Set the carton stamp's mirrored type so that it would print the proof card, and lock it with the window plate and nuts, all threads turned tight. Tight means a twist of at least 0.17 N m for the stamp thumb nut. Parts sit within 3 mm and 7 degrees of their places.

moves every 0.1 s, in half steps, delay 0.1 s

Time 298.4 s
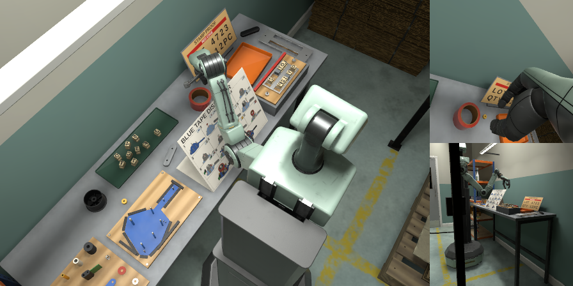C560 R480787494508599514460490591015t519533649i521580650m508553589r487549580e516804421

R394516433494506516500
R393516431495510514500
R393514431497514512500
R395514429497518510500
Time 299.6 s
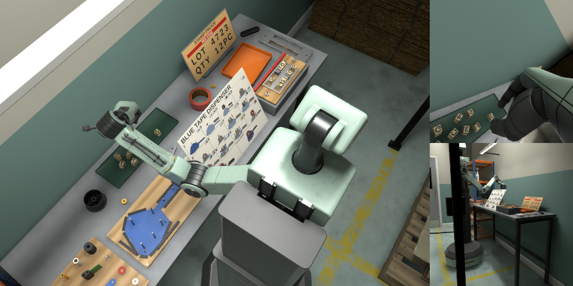C560 R412799446499600506512494599015t519533649i521580650m508553589r487549580e479793389

R448592462496522500500
R459610470496516500500
R472620479498510502500
R485620488498506502500
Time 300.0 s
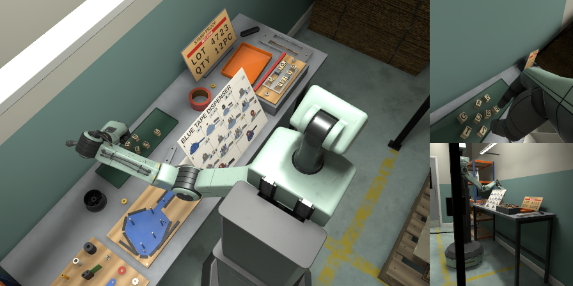C560 R401815438501600503528496596015t519533649i521580650m508553589r487549580e473788384

R492608495498504502500
R496580498
R498550500
R500522502
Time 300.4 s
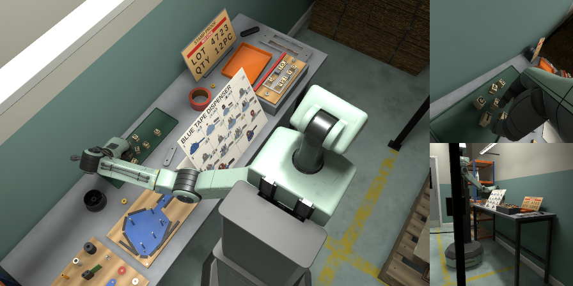C560 R397840435502600502533497594015t519533649i521580650m508553589r487549580e474789382

hold
hold
hold
R500508502
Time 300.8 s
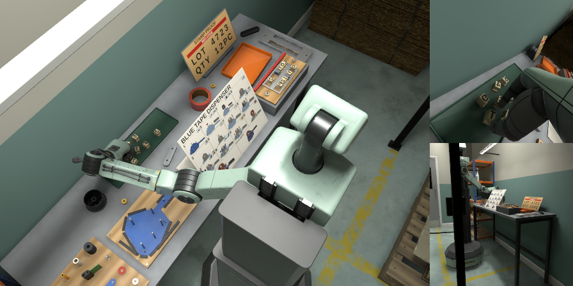C560 R397844435501600502533498594015t519533649i521580650m508553589r487549580e474790382

R498516504
R498518504500498500500
R498518504
R500516502
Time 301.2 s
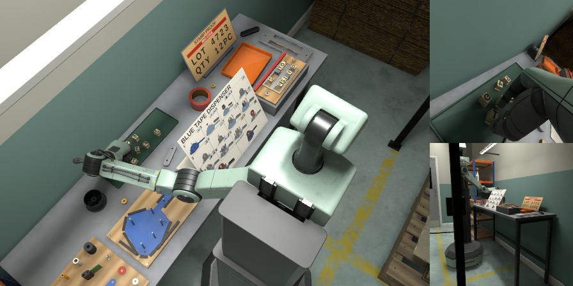C560 R397847436501600502533498594015t519533649i521580650m508553589r487549580e474789383

R500514500t500503500i499498500
R500512500t500506500i500495500
R500508500t500506500i500494500
Rt500502500i500497500
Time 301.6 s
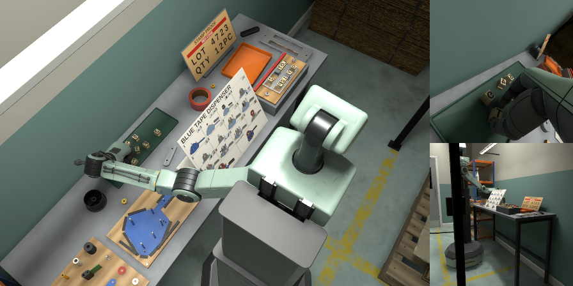C560 R397850436501600502532498595012t519534649i520579650m508553589r487549580e473789383

Rt501504499i501495499r500500499
Rt501509497i501491497m500500496r500500496
Rt501513496i502487496
R500496500m500500496r500500496
R500474500t501513496m500500496r500500497
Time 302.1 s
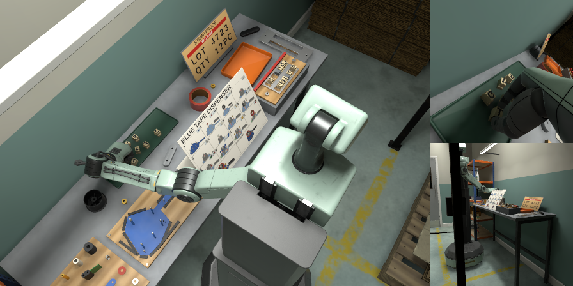C560 R397851436501600502532498595006t520538648i521574650m508553586r487549576e474789383

R500446500m500500496r500500497
R500414502m500500496r500500497
R502390504t501512497m500500496r500501497
R505378511500498500500
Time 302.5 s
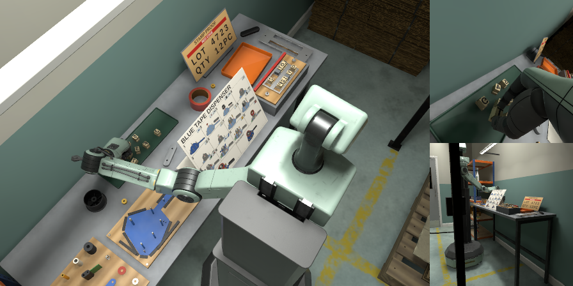C560 R397840436500600502532498595006t519539648i521575650m508553581r487549573e474789383

R508374517m500500497r500501497
R511376525500496498500
R514378536500494498500m500501498r500501498
R521384550500494498500
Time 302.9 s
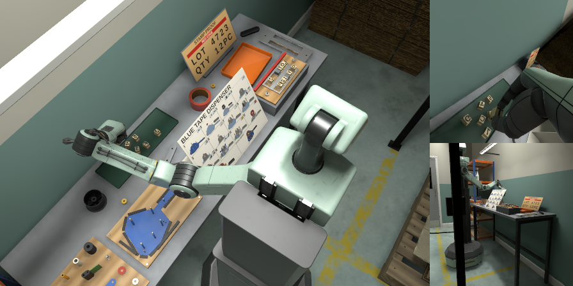C560 R398812440500600503530498595006t519539648i521574650m508553577r487550569e471784386

R527392565500492500500r499502499
R534412582500488500500
R540430597500486498500
R545454607500484498500
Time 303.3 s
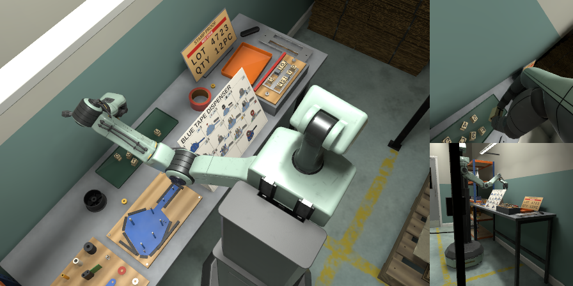C560 R404789454500600502523498597007t519539648i521574650m508554576r486552567e470776395

R546476615500484500500
R548498618500484500500
R550512616502482502500
R556520614502482502500
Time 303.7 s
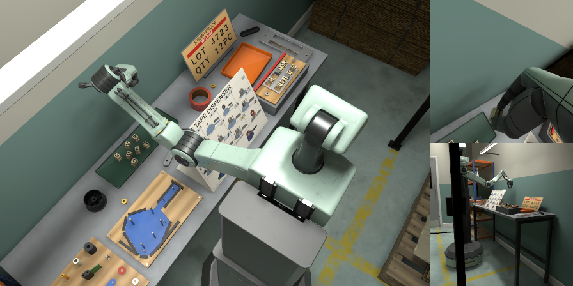C560 R412782476501600502513498599007t519539648i521574650m508554576r486552567e475773410

R563524609502482502500
R570526604502482502500
R576528598502482500500
R585528593502482500500
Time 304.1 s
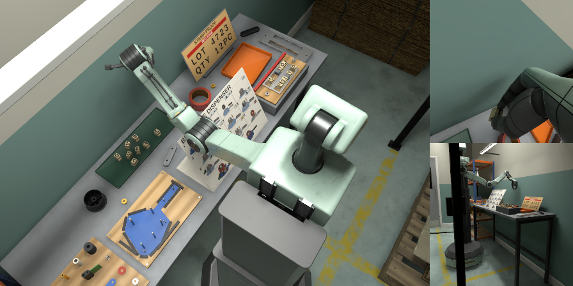C560 R427788504500600502497498600007t519539648i521574650m508554576r486552567e487776423

R589528588500482502500
R594528582500482502500
R598526579502482502500
R603526573502482502500
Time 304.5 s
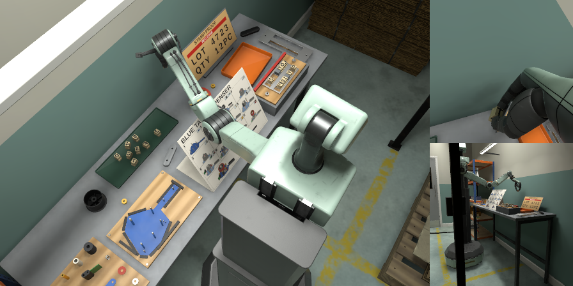C560 R446793524500600502483498598007t519539648i521574650m508554576r486552567e501779434

R608526567500482500500
R610526562500482500500
R613526556502482502500
R616524548502482502500
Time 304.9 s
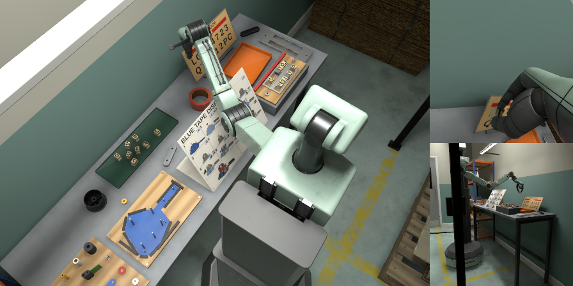C560 R470799540500600502469498595007t519539648i521574650m508554576r486552567e517781442

R619524538500482500500
R624526529500482500500
R624526521500482500500
R625524513500482500500
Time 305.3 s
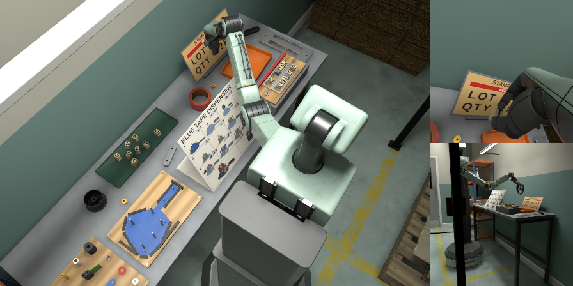C560 R496805549499600502455498589007t519539648i521574650m508554576r486552567e533783447

R626524507500482500500
R627524499500482502500
R625524493500482500500
R626524487500482500500
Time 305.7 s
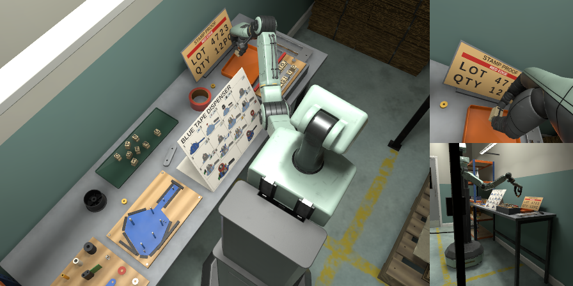C560 R524810551498600502443497582007t519539648i521574650m508554576r486552567e550785448

R624524485498484500500
R624524483498484500500
R625522481500484500500
R625524481500484500500
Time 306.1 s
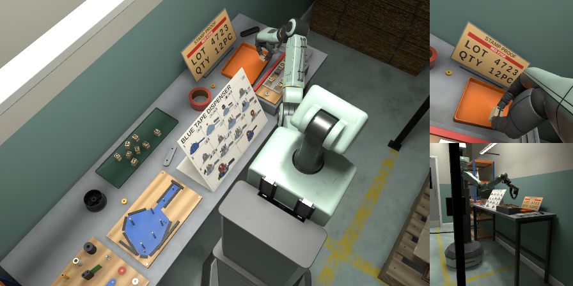C560 R548815549498600502434498575007t519539648i521574650m508554576r486552567e566786447

R618526482500484500500
R594532484498486500500
R568536489498490498500
R533540495
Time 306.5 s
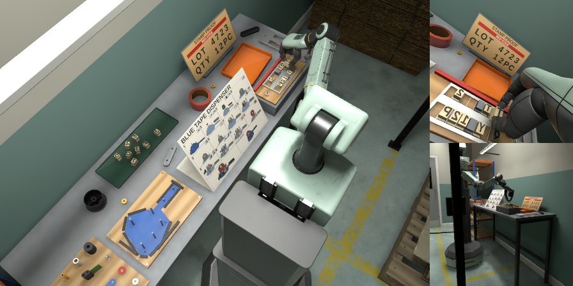C560 R577822544497600502424497565007t519539648i521574650m508554576r486552567e580781447

R508538499
R500524500
R500506500
hold
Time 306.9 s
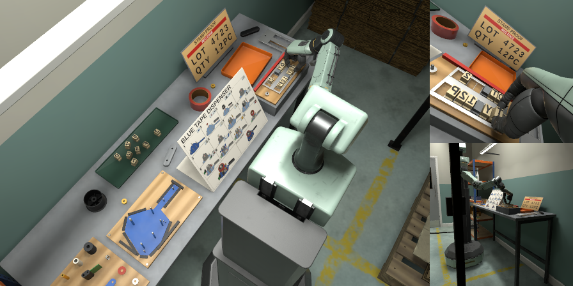C560 R581830544498600501423498563007t519539648i521574650m508554576r486552567e582781446

hold
hold
R498500500
R498500498
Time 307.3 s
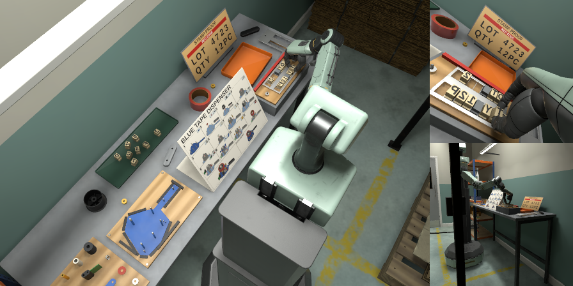C560 R581830544499600501423498564007t519539648i521574650m508554576r486552567e582781446

hold
R500504498
R500508500
R500510500
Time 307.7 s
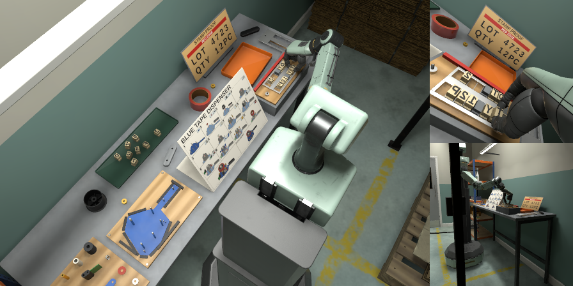C560 R581830543499600501423498564007t519539648i521574650m508554576r486552567e582781446

R500508500
R500510498
R500508498
R500506500
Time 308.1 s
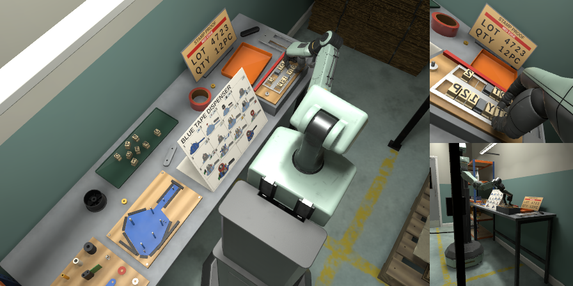C560 R581832543499600501423498564007t519539648i521574650m508554576r486552567e582782446

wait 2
R500500500
Rt502512496m500500499
Rt502509498i502491498
Rt500503499i500497499m500500501
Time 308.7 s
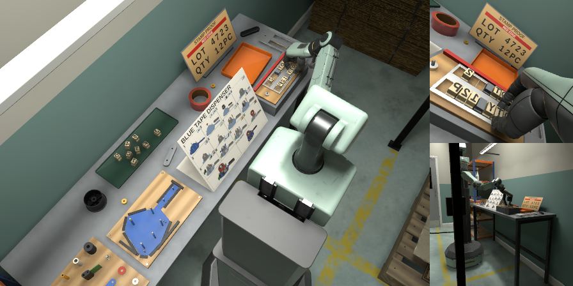C560 R581833543499600501423498564007t519539648i521574650m508554576r486552567e582782446

Rt499500500i499500500m500500501
Rt500499500i500501500
Rt500499500
Rt500499500i500501500
Rt500497500i499503500
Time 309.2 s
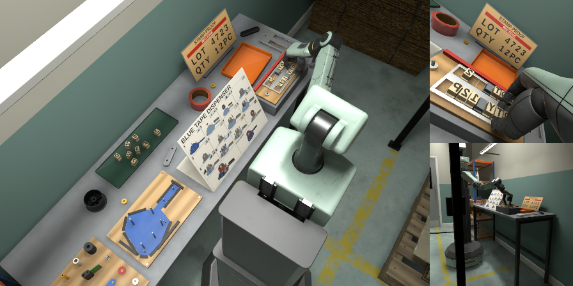C560 R581833543499600501423498564010t519537649i521576650m508554576r486552567e582782446

hold
Rm500500502r500499502
Rt500499500m500499506r501497507
Rm500498508r501497508
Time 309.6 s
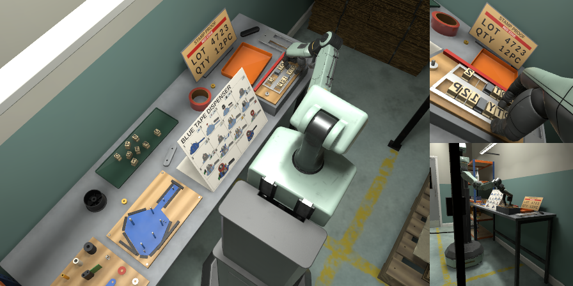C560 R581833543499600501423498564014t519534649i520579650m508554578r486551569e582782446

R500492500m499500505r500498508
R500486500m499501504
R500478500m500500503r500500503
R500470498t500499500m500500503
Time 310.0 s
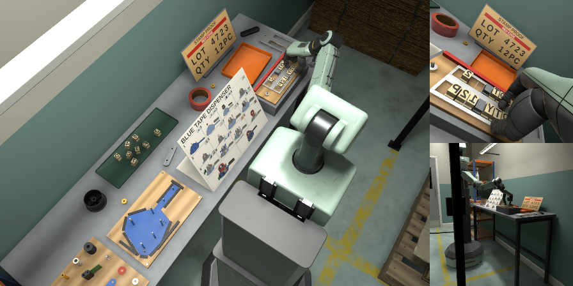C560 R581831543499600501423498564014t519534649i520580650m508553585r486548578e582782446

R500456500m500500503r500500501
R498442500
R496414500m500500502
R492390497500502502500
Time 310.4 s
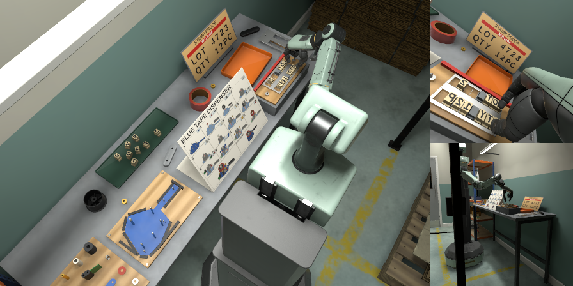C560 R581822543499600502423498564014t519533649i520580650m508553588r486548579e582780447

R484378496500504502500
R476374496498504500500
R464376494498508500500
R451384491498512500500
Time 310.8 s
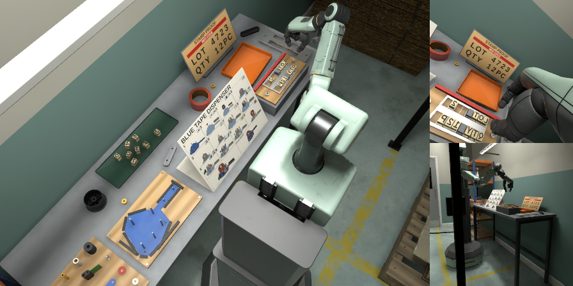C560 R577793543499600502425498566014t519533649i520580650m508553589r486548579e582774450

R427402486498516500500
R405424482498522502500
R388462478496526502500
R378496477496528500500
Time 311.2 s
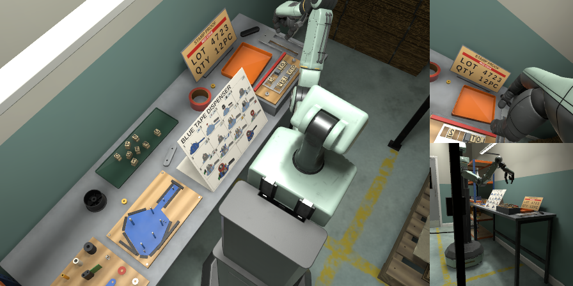C560 R560773539498600502436498577014t519533649i520580650m508553589r486548579e574771454

R378522475498528500500
R381536469498526502500
R385542462500524502500
R388540452500524502500
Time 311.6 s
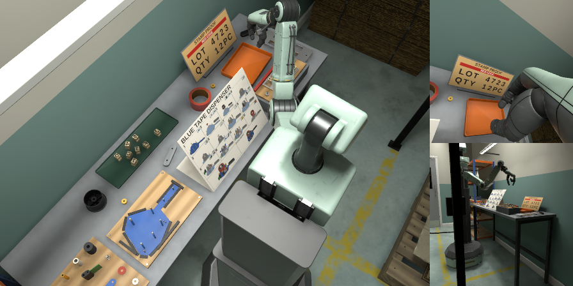C560 R533779532498600500453499588014t519533649i520580650m508553589r486548579e556782450

R391538444502524502500
R396538437502522502500
R399538429502522502500
R401536425504520504500
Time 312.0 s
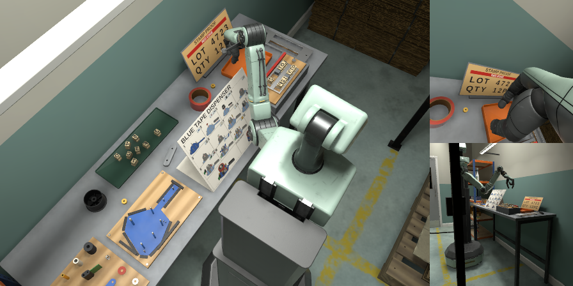C560 R509787519496600503471496596014t519533649i520580650m508553589r486548579e539796439

R406534420504518504500
R408534418502518502500
R408534416504520502500
R406534416504520502500
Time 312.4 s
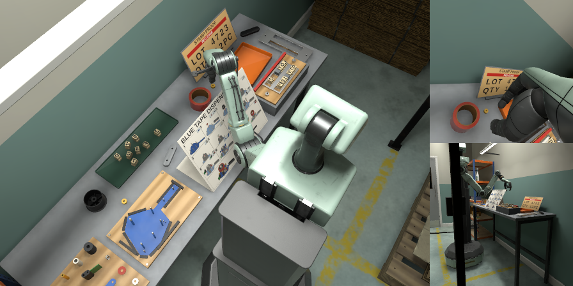C560 R490794504494600506484493598014t519533649i520580650m508553589r486548579e526807423

R406534418502520500500
R406534420500520500500
R406536420500520500500
R406538422500520498500
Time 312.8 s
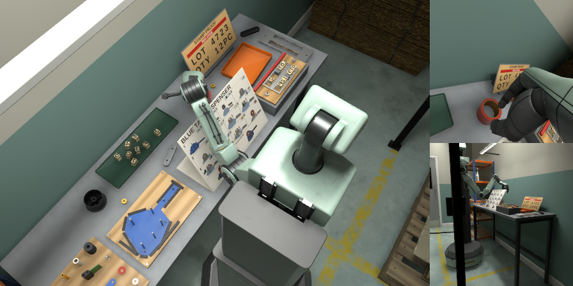C560 R467802483494599510502490599014t519533649i520580650m508553589r486548579e515813407

R403540424498522498500
R403538426498522500500
R403538426496522500500
R403540426494522497500
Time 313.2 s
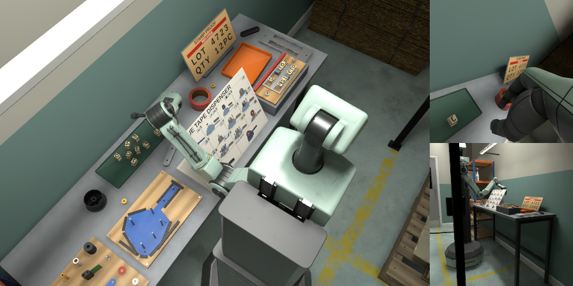C560 R446811466497599510519491598014t519533649i520580650m508553589r486548579e504812395

R403542430494524497500
R405548432494524499500
R412552437492520501500
R421556444494518501500
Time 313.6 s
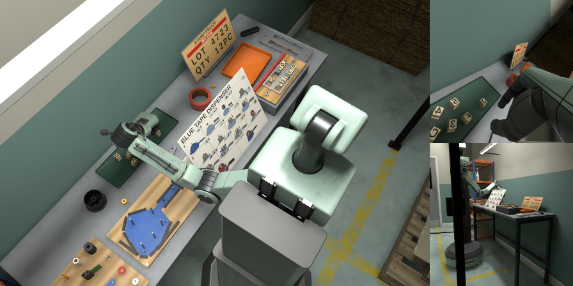C560 R425822450501600506537494593014t519533649i520580650m508553589r486548579e491805388

R433564453494516501500
R446576460496514502500
R461576472496510502500
R481562486498504502500
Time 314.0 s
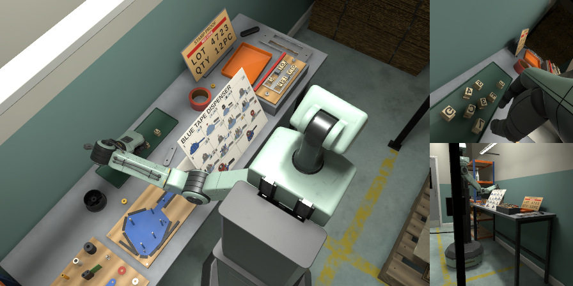C560 R411837439502600503548496588014t519533649i520580650m508553589r486548579e481797384

R494538497
R500518500
hold
hold
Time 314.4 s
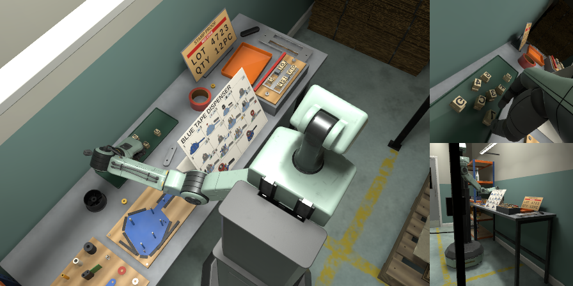C560 R409844438501600503549497587014t519533649i520580650m508553589r486548579e480796384

hold
R500506504500502500500
R499514506
R498518504498502500500
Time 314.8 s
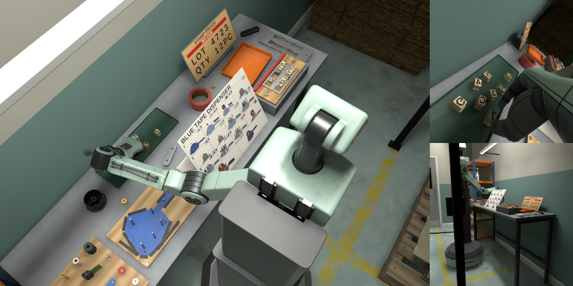C560 R409845439501600502549497587014t519533649i520580650m508553589r486548579e480796384

R498520502
R498518502
R500514500t500502500i500497500
R500510500t501505500i501494500
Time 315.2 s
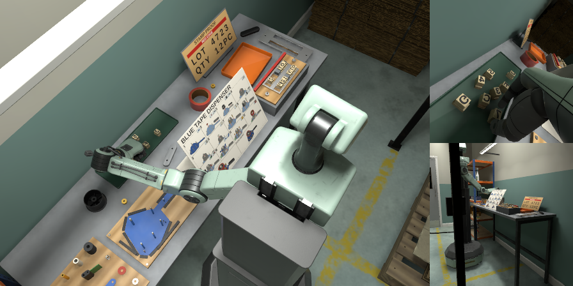C560 R409849439501600501550498587014t519533649i520580650m508553589r486548579e479795385

R500508500i501493500
Rt500504500
Rt500502500i500496499
Rt501507498i501492497m500500498r500500498
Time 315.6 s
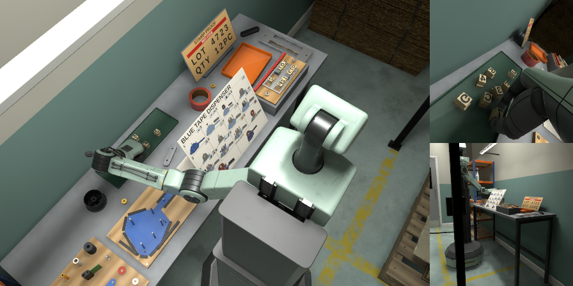C560 R409851439501600502550498587008t519536649i521575651m508553589r486548579e479795385

Rt501511497i502488496m500500496r500500496
R500498500t501512496i502488496
R502474500t501513496i502487496m500500496r500500497
R504446500m500500496r500500497
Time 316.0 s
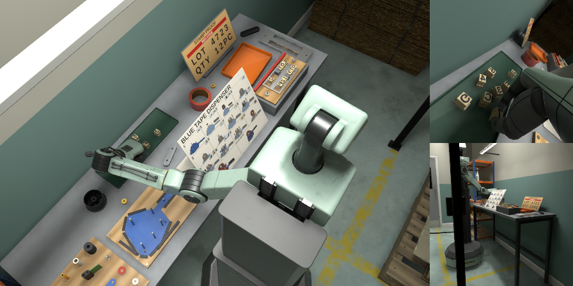C560 R409851439501600502550498587007t520537649i521573650m508553586r486548576e479795385

R513420509500496500500m500500496r500500497
R526406521500490500500m500500496r500501497
R541412532500486500500m500500496r500501497
R554426542502482500500
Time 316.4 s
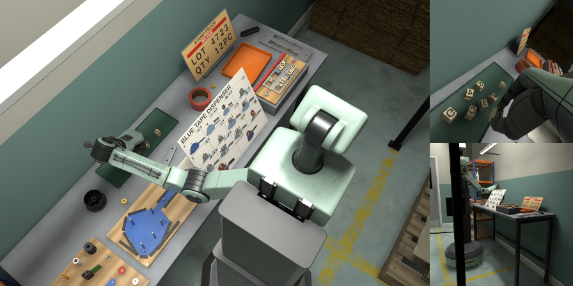C560 R412835441501600502547498588007t519537648i521573650m508553581r486549572e481797385

R563438549502480500500m500500497r500501497
R574444558502476498500
R584448565502472498500
R593454570502470500500m500501499r500502499
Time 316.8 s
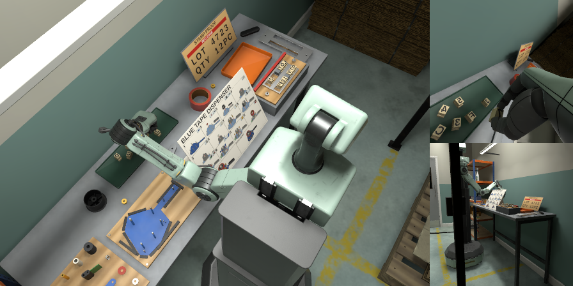C560 R427818454500600503529497596007t519537648i521573650m508553577r486550568e489804390

R599458575502470500500
R601458575502470500500
R599458575502472502500
R599458573502474502500
